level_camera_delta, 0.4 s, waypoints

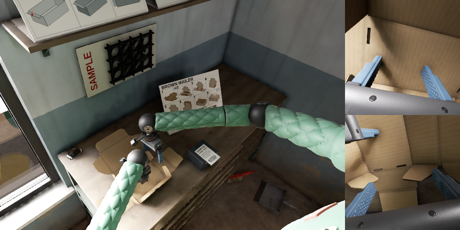R -32 947 683, 11 99 -11, -70 16 69, 105. L -90 1011 549, 0 100 0, 70 0 71, 75. Base. Camera 1026, 5 69 72, 100 -7 0

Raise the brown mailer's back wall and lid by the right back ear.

R523494477499501499499 L500512499501500499501 B500500499
